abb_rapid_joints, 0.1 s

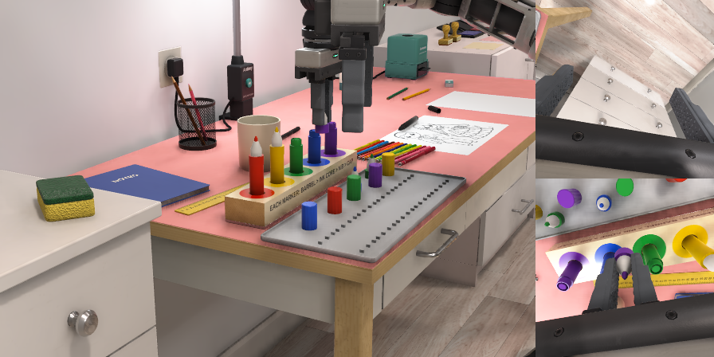R joints 114 40 -106 90 -72 90 -113, 481 -200 888, 0 0 -100, 33 94 0, 16. L joints -15 130 35 98 131 -97 28, 376 322 1022, 0 0 -100, 0 100 0, 110. Torso joints 240. Base. Camera 306 1178 1212, 18 -94 -30, -98 -19 -1
T_ROB_R: MoveAbsJ [114.3,40.0,-105.7,89.8,-71.6,90.3,-113.5], vmax, fine, tool0;
T_ROB_R: g_MoveTo 15.9;
T_ROB_L: MoveAbsJ [-15.0,130.2,34.5,97.9,130.6,-96.7,28.1], vmax, fine, tool0;
T_ROB_L: g_MoveTo 110.0;
Set_torso [240.3];
Set_base [0.0,0.0,0.0];

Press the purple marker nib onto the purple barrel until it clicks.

T_ROB_R: MoveAbsJ [116.5,47.2,-106.3,90.3,-72.2,93.7,-119.7], vmax, fine, tool0;
T_ROB_R: g_MoveTo 9.0;
Set_base [-0.1,0.0,0.0];
